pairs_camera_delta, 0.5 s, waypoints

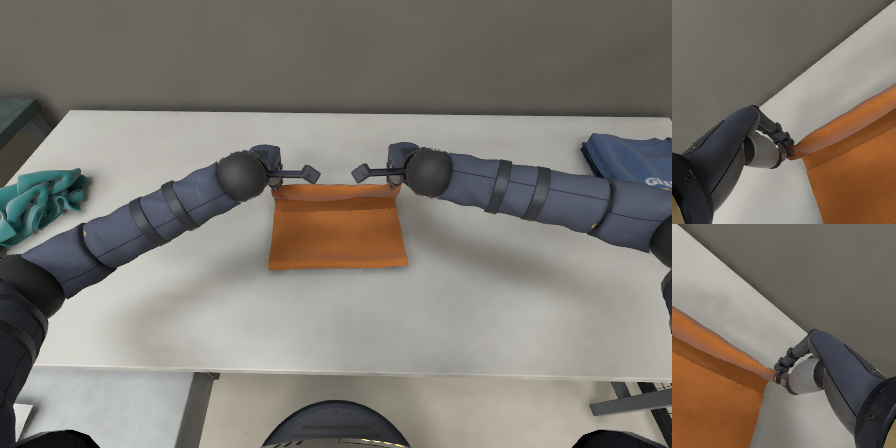R 124 -96 693, 0 39 92, -2 -92 39, 1, tips 16 37 125, 21 52 126, 8 52 126, -13 47 121, -28 49 109. L -130 -90 690, -1 39 92, 2 92 -39, 0, tips 16 -39 125, 22 -53 126, 7 -51 126, -13 -47 121, -27 -49 109. Base. Head 0 54. Camera 1408, 0 -59 -81

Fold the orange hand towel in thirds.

R: position x=+2 y=+58 z=-16 rotation rx=+10.8 ry=-0.6 rz=-0.2 grip=-1 thumb thumb_x=+5 thumb_y=+42 thumb_z=-23 index index_x=-3 index_y=-26 index_z=-13 middle middle_x=-4 middle_y=-12 middle_z=-6 ring ring_x=+0 ring_y=+0 ring_z=+0 little little_x=+0 little_y=+0 little_z=+0 | L: position x=+3 y=+59 z=-17 rotation rx=+10.5 ry=-0.4 rz=+0.2 thumb thumb_x=+5 thumb_y=-40 thumb_z=-22 index index_x=-4 index_y=+24 index_z=-11 middle middle_x=-2 middle_y=+12 middle_z=-7 ring ring_x=+0 ring_y=+0 ring_z=+0 little little_x=+0 little_y=+0 little_z=+0 | base forward=+0 left=+0 turn_left=+0.0 | head pan=+0.0 tilt=-0.1
